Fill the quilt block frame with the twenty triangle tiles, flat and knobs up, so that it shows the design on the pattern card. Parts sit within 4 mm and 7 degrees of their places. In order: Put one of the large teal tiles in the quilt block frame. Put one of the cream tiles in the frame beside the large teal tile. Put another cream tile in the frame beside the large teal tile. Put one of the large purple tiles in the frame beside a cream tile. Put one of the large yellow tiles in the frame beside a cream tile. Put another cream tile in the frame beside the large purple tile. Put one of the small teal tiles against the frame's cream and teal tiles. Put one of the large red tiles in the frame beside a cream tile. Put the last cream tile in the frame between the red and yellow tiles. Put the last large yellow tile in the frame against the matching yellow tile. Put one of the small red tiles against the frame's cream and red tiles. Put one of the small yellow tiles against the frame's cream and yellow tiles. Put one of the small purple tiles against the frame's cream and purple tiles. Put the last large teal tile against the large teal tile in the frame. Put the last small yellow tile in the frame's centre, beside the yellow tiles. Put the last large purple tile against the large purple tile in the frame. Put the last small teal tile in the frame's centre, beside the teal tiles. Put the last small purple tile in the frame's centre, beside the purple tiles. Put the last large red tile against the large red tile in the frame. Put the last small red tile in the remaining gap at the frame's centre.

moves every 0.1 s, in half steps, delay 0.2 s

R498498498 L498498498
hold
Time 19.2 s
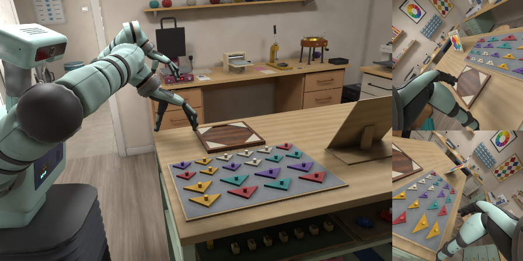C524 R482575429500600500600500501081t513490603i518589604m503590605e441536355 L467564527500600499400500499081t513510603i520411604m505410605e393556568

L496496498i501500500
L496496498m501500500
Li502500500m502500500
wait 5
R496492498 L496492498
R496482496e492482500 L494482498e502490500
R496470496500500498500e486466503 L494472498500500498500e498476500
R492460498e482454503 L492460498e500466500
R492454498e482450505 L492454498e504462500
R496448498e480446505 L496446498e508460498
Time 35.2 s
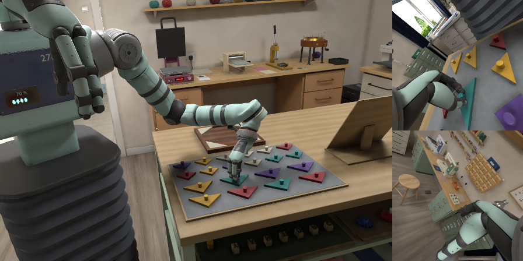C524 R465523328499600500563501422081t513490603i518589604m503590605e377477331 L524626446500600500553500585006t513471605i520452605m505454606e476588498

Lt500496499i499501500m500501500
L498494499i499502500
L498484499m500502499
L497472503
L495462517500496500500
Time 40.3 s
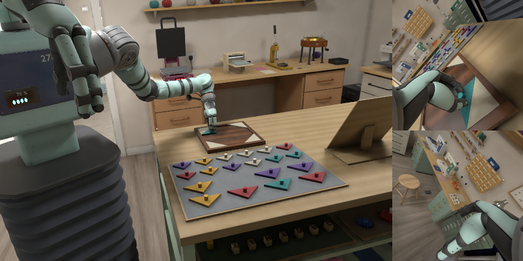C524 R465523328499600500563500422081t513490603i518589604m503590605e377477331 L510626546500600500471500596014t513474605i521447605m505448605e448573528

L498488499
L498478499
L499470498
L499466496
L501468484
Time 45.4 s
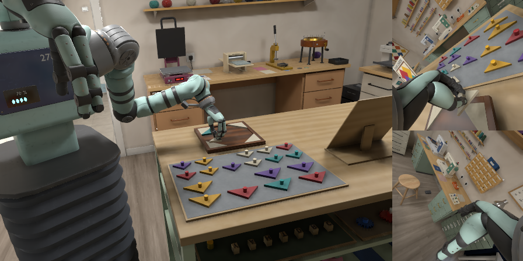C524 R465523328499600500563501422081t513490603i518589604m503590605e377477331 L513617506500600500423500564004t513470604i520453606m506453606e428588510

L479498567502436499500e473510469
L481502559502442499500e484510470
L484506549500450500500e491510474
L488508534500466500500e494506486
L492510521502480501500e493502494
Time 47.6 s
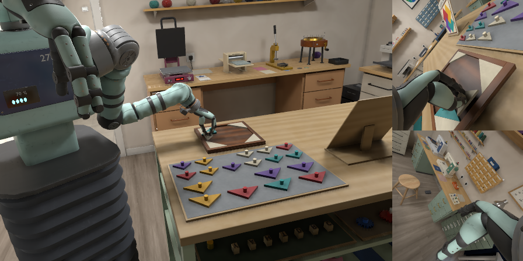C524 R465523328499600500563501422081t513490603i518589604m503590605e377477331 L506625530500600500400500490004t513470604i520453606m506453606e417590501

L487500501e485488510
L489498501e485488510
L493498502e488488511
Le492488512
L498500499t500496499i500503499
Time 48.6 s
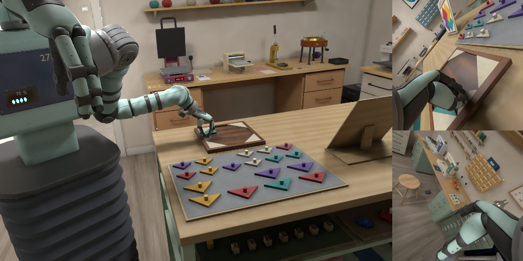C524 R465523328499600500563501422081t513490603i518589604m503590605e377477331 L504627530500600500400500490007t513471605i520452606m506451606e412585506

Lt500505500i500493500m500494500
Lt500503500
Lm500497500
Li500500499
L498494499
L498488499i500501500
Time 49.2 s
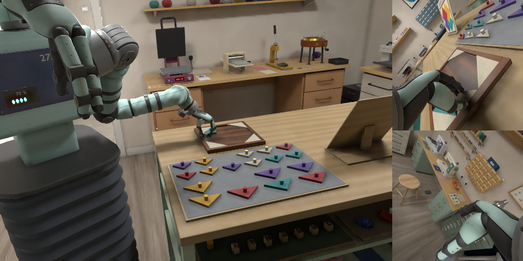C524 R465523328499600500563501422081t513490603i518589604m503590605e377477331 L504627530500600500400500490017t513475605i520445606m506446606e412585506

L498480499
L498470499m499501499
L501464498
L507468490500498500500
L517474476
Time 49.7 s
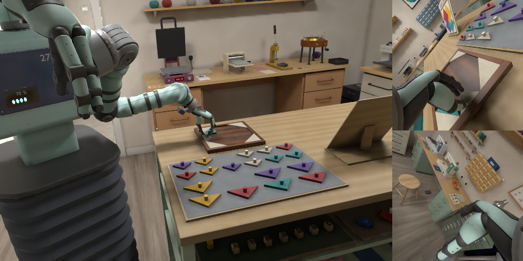C524 R465523328499600500563501422081t513490603i518589604m503590605e377477331 L504623530500600500400500490017t513475605i520446606m506446605e412584507

L532482461500496500500
L544490448500494500500t500502500i500498500m500497501e540528484
L552494436500494500500e551536475
L558496427500494500500t500502500m500498500e557534475
L561496424501494498500e559520496
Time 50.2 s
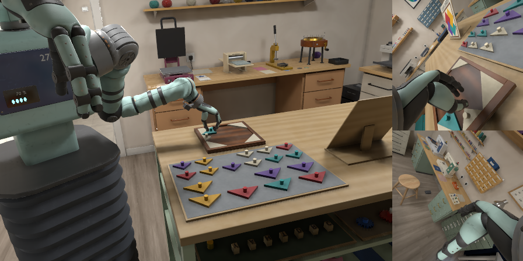C524 R465523328499600500563500422081t513490603i518589604m503590605e377477331 L512617520500600500401500487018t513476605i520445606m505445605e420588506

L561496424501492498500e559504519
L561496424498492499500e566498523
L558496427498494499500e571508498
L552500436501494498500e564520473
L543506444501494498500
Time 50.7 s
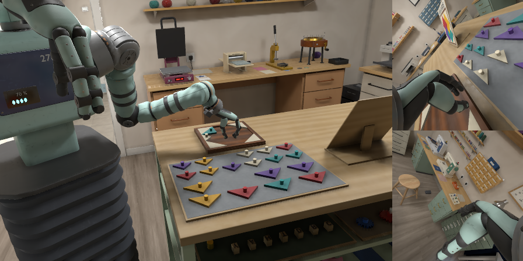C524 R465523328499600500563500422081t513490603i518589604m503590605e377477331 L530617500500600500402500480021t512477605i520444606m505444605e438591507

L531506459
L517506476
L505504489498500499500
hold
hold
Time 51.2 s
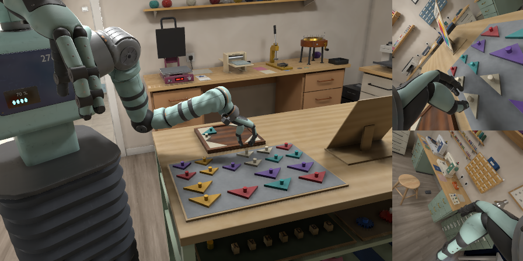C524 R465523328499600500563501422081t513490603i518589604m503590605e377477331 L539620488500600500403500477021t513477605i520444606m505444605e447595500

hold
hold
hold
L496496501
L495496503
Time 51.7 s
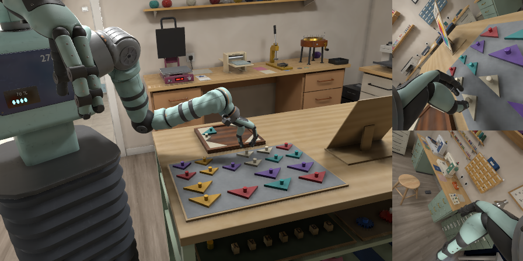C524 R465523328499600500563501422081t513490603i518589604m503590605e377477331 L539620488500600500403500477021t513477605i520444606m505444605e447595500

hold
hold
hold
L496506499
L496516501
L496520501
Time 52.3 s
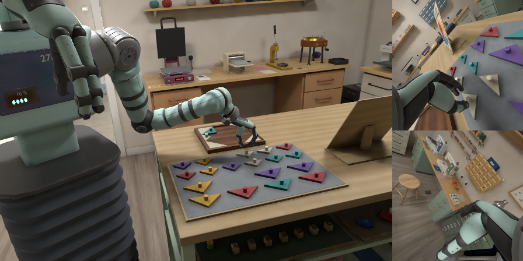C524 R465523328499600500563501422081t513490603i518589604m503590605e377477331 L539620488500600500403500477021t513477605i520444606m505444605e447595500

L496522501t500498500i500502500m500501500
L498516499
L498508499
L498502499
hold
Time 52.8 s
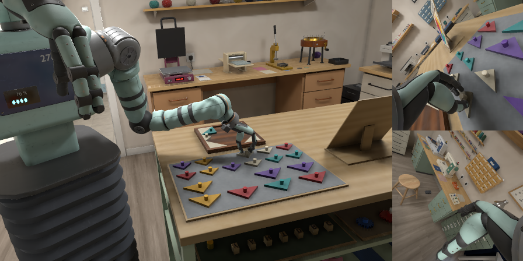C524 R465523328499600500563501422081t513490603i518589604m503590605e377477331 L539626488500600500403500477018t513476605i520446606m505445605e445595500

L498496501
L498496501t500496500i500504500m500502500
Lt500494500i500506500m500504500
Li500506500m500504500
Lt500494499i500507499m500505500
Lt500494499i500507499m500505500
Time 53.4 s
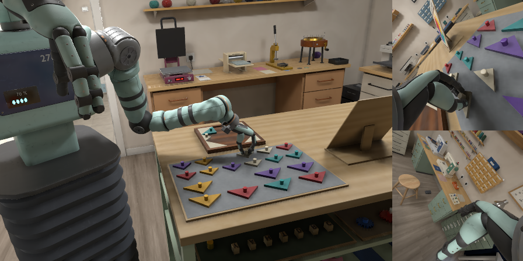C524 R465523328499600500563501422081t513490603i518589604m503590605e377477331 L539627488500600500403500477012t513473605i520449606m505447605e445595500

Lt500498500m500505500
Lt500497499i499501500m500501499
Lt501494498i499500499m500501498
hold
Lt501493498i499503499m500504499
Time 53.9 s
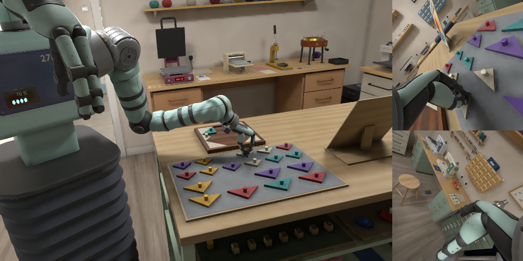C524 R465523328499600500563501422081t513490603i518589604m503590605e377477331 L539627488500600500403500477004t513470605i521456605m505451606e445595500

L498494499
L498484499
L497472503
L494462515
L489458530
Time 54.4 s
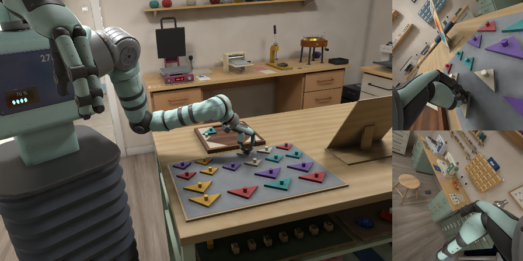C524 R465523328499600500563501422081t513490603i518589604m503590605e377477331 L539626488500600500403500477003t513468604i520455605m505451606e445595500

L483466551500498500500
L480478569
L477488585
L474494597
L473496600
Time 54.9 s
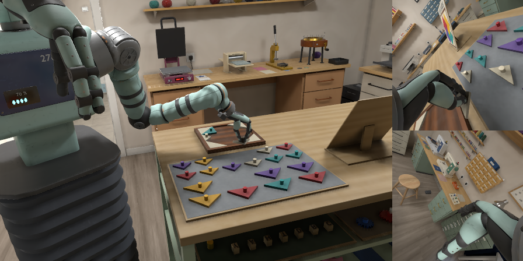C524 R465523328499600500563501422081t513490603i518589604m503590605e377477331 L536617501500600500403500476003t513468604i520455605m505451606e441590509

L473496602502498501500
L473496600
L474496599
L474496599
L474496597
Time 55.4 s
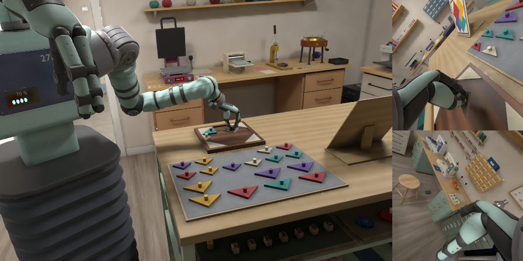C524 R465523328499600500563501422081t513490603i518589604m503590605e377477331 L529617529500600500403500475003t513468604i520455605m505451606e433580521

L477500587501498498500t499494498m500504498
L479506571e497488510
L486508550
L491508531
L494504513
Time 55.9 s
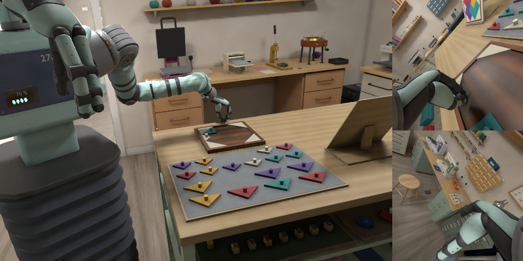C524 R465523328499600500563500422081t513490603i518589604m503590605e377477331 L523618551500600500403500474003t512468604i520455605m505451605e431575526

hold
hold
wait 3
L501496498
hold
hold
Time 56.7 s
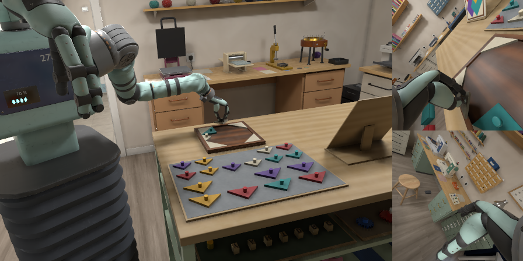C524 R465523328499600500563500422081t513490603i518589604m503590605e377477331 L522620555500600500403500474003t512468604i520455605m505451605e431574526

hold
L497506497
L497516495
L497520495
L499518498
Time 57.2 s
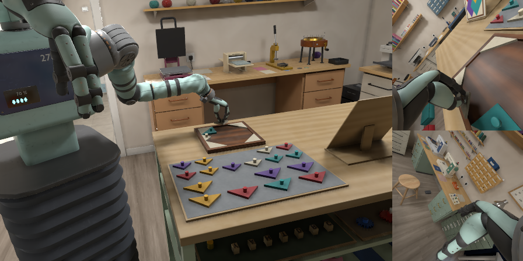C524 R465523328499600500563500422081t513490603i518589604m503590605e377477331 L522621555501600500403500474003t512468604i520455605m505451605e431575526

L498512501
L495508503t501494498
L493504504
L491500508
L493498508
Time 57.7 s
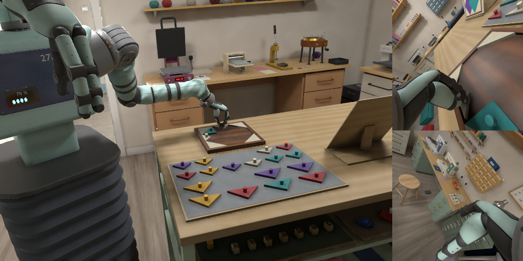C524 R465523328499600500563501422081t513490603i518589604m503590605e377477331 L522626555500600500403500474003t512468604i520455605m505451605e431576524

L496498505
L498498501
Lt500496499i500502500
Lt500499500i500501500m500501500
Lt500501500i500499500m500499500
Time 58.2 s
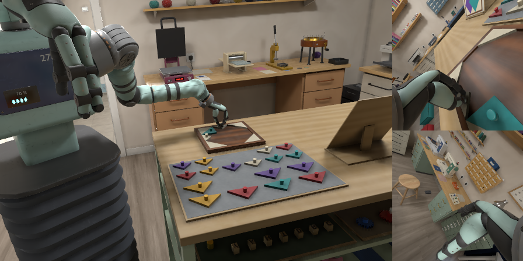C524 R465523328499600500563500422081t513490603i518589604m503590605e377477331 L521626557500600500403500474003t513468604i520455605m505451605e431576525

Lt500501500m500498500
Lt500502500i500497500m500498500
Lt500502500i500497500m500498500
Lt500505500i500493500m500496500
Lm500497500
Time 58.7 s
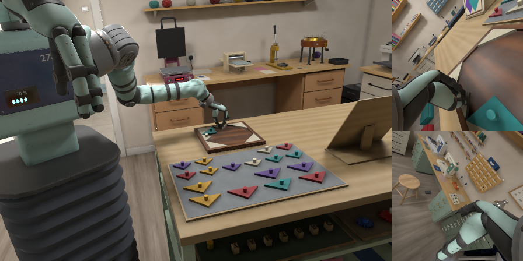C524 R465523328499600500563500422081t513490603i518589604m503590605e377477331 L521626557500600500403500474007t512471605i520453606m505449606e431576525

Lm500499500
hold
hold
L499488498
L499480498
L498470499
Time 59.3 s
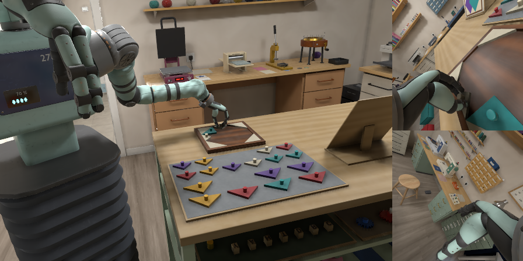C524 R465523328499600500563500422081t513490603i518589604m503590605e377477331 L521626557500600500403500474016t512475605i520447606m505446606e431576525

L499464498
L506468485
L517476471e511504499
L529482450e519514491
L540488433t500502500i500498500m500498500e529518487
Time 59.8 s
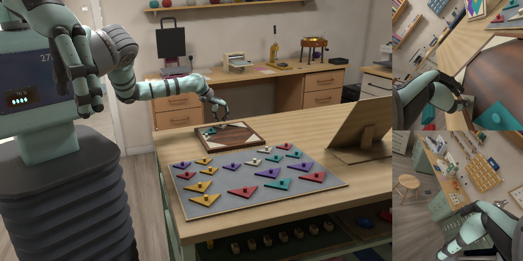C524 R465523328499600500563500422081t513490603i518589604m503590605e377477331 L522620555501600500403501474016t512475605i520447606m505446606e430574527

L551494417i500497500e540524484
L556496406e548528478
L559496405e556530472
L559494405e559528469
L559496403e562528464
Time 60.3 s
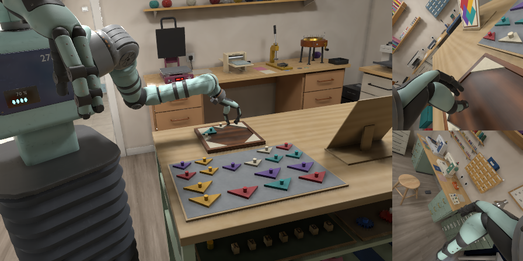C524 R465523328499600500563501422081t513490603i518589604m503590605e377477331 L536617533500600500403500474020t512477605i520444606m505444606e442581521

L559496403500502500500e565526461
L557496404
L559496405
L559496405
L556496406
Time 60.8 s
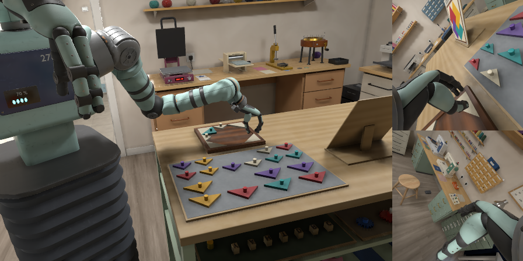C524 R465523328499600500563501422081t513490603i518589604m503590605e377477331 L551617509500600501403500475020t512477605i520444606m505444606e456587512

L556496406498502499500
L557496404
L559494405
L556496408
L549500418
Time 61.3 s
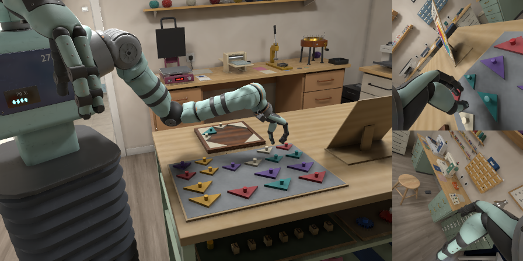C524 R465523328499600500563501422081t513490603i518589604m503590605e377477331 L568618483499600500403499476020t512477605i520444606m505444606e475589496

L541504431
L527508451
L515508471
L506504487
hold
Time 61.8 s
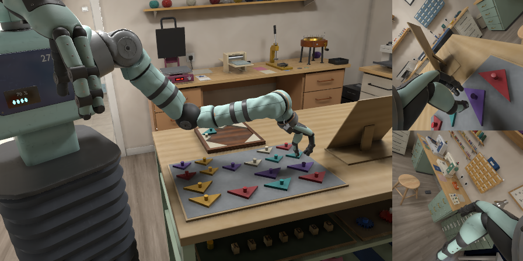C524 R465523328499600500563501422081t513490603i518589604m503590605e377477331 L581619462499600500403499476020t512477605i520444606m505444606e489586481

hold
hold
hold
hold
L496496501
L495496503
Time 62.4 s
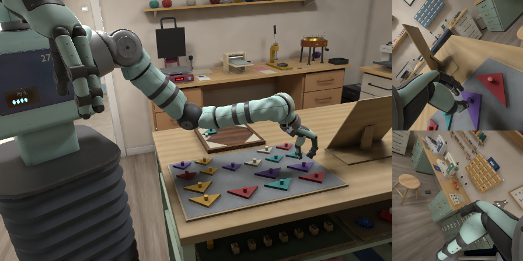C524 R465523328499600500563501422081t513490603i518589604m503590605e377477331 L582620460500600500403500476020t512477605i520444606m505444606e490586480

hold
hold
hold
L495506496
L493516494
L493520496
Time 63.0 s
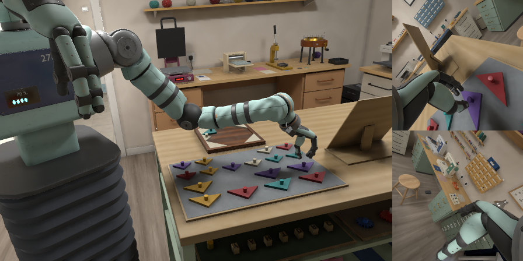C524 R465523328499600500563501422081t513490603i518589604m503590605e377477331 L582620461500600500403500476020t512477605i520444606m505444606e489586480

L496520499t501499500i500502500m500501500
L498516499
L498508499t500496500i500504500m500503500
L498502501t500495500i500506500m500506500
Lt500495500i500506500
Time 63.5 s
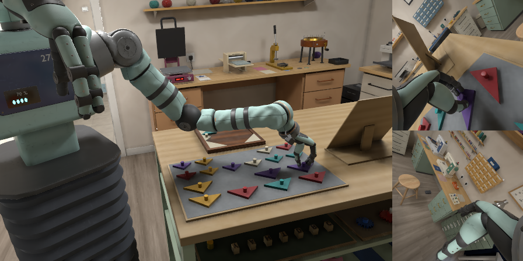C524 R465523328499600500563501422081t513490603i518589604m503590605e377477331 L581626460500600500403500476018t513476605i520445606m505445606e488587479

Lt500495500i500507500m500506500
Lt500495500i500507500m500506500
Lt500495500i499507500m500506500
Lt500497499i499503499m500502499
Lt501493497i498503498m500502498
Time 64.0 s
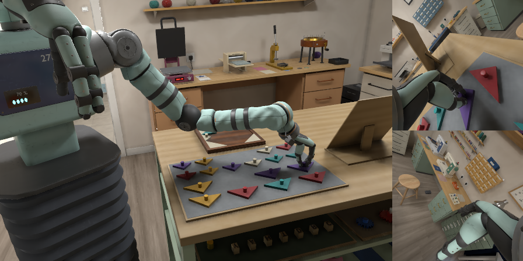C524 R465523328499600500563501422081t513490603i518589604m503590605e377477331 L581627460500600500403500476004t513471605i521454607m505453606e488587480

Lt501492497
L496496499t501494498i500500499m500501499
L496494499i500500499
L498484501i500500499
L497470503501502498500i500500499
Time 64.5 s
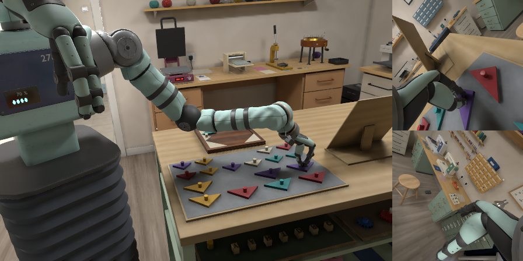C524 R465523328499600500563501422081t513490603i518589604m503590605e377477331 L581627460500600500403500476004t512471605i520456606m505453605e488587479

L490460514501504498500
L481458530500506500500
L470468552500512500500
L463478570500516500500i500500499e467498570
L454488587499520502500t502493498i500500499
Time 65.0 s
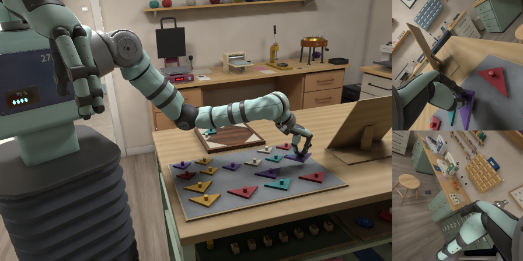C524 R465523328499600500563501422081t513490603i518589604m503590605e377477331 L579619464501600500402501480004t512471605i520456606m505453605e487587483

L449494598499522502500i500500499m500502499
L448496601500524500500i500500499
L448496601500524500500i500500499
L448496602500524500500
L448498602500524500500
